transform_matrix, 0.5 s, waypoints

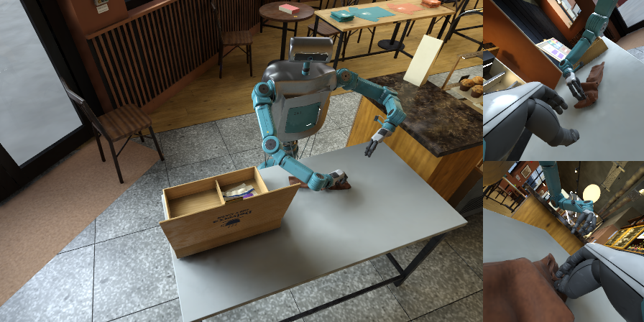R 558 25 21, -8 47 -88, -16 86 48, 3, tips 15 37 124, 21 55 126, 3 55 125. L 507 208 132, 14 -27 -95, -45 84 -31, 45, tips 15 -17 124, 21 -77 125, 4 -77 125. Base. Camera 1339 -750 1162, -68 21 -70, 31 95 -2
right matrix: -0.984 -0.155 -0.082 0.558 -0.175 0.864 0.473 0.025 -0.003 0.480 -0.877 0.021; gripper: 0.003; thumb: 0.015 0.037 0.124; index: 0.021 0.055 0.126; middle: 0.003 0.055 0.125
left matrix: -0.883 -0.447 0.144 0.507 -0.470 0.840 -0.273 0.208 0.001 -0.309 -0.951 0.132; gripper: 0.045; thumb: 0.015 -0.017 0.124; index: 0.021 -0.077 0.125; middle: 0.004 -0.077 0.125
base: 0.000 0.000 0.000

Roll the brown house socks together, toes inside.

right matrix: -0.985 -0.173 -0.023 0.558 -0.174 0.977 0.121 0.025 0.001 0.123 -0.992 0.021; gripper: 0.021; thumb: 0.016 0.030 0.124; index: 0.021 0.066 0.125; middle: 0.004 0.065 0.125
left matrix: -0.883 -0.447 0.144 0.507 -0.470 0.840 -0.273 0.208 0.001 -0.308 -0.951 0.133
